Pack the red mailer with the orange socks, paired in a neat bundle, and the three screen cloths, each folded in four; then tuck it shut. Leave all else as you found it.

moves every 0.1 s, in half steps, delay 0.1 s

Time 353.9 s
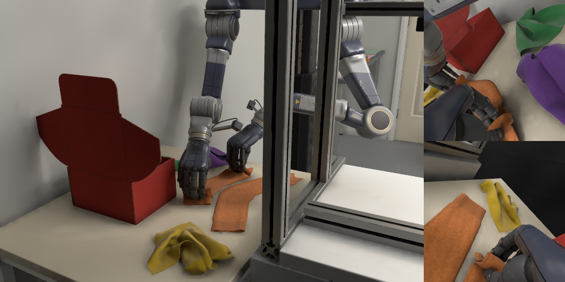C520 R490630508498600492483491402005t515538624i521557625m504558625r488553622l473555609e495602613 L518629550493600496589508545004t515463625i521443625m504444625r488449621l472447609e621600559

R509470492 L512472498
R513466490 L515468494
R514468492t500501500m500499500r500499500l500499500 L516468496t500499500i500502500
R514468492i500499500 L515470498
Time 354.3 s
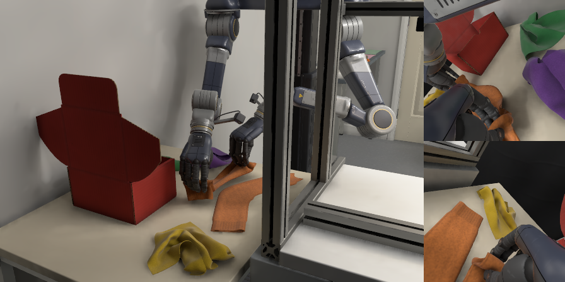C520 R493623506498600492483491402006t515537625i521557625m504558625r488552622l473555609e495601610 L520623549493600496589508545004t515463625i521443625m504444625r488450621l472447609e622599558

R512472493 L512472498l501501500
R507482496m500499500l500499500 L506484499m500501500r500501500
L503494501t500498500
hold
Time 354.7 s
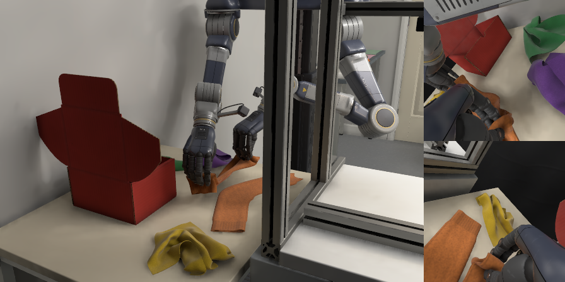C520 R494619504498600491482491402004t515537625i521556625m504557626r488552622l472553609e495599607 L522619549493600496589508545003t515463625i521444626m504445625r488450621l473448609e623598557

R499500503t500501500i500499500r500499500 Lt500498499i500502499l500501500
Lt500497499m500502500r500501500
Li500502500
Rt500502500m500499500l500499500
hold
Ri500499500r500499500 Ll500501500
Rt500502499i500498500m500499500l500499500 Li500502499
R503496501m500498500 L503498501
R511488496r500499499 L511490496
